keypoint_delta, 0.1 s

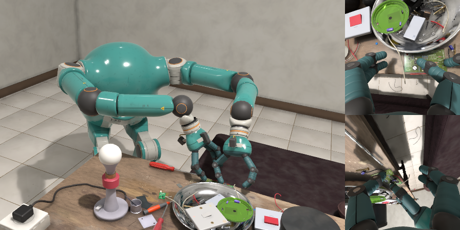R 165 637 952, 47 86 -20, 59 -13 80, 70, tips 0 -45 145, 12 43 147, -12 43 147. L 227 633 876, -12 78 -62, -89 20 42, 61, tips 0 38 139, 12 -40 141, -12 -40 141. Camera 663, 3 42 91, 100 -6 0

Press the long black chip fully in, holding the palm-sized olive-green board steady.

R501503498497502499502500506t500500500i500500500m500500500 L501518499501506504511500499t500507503i500500500m500500500
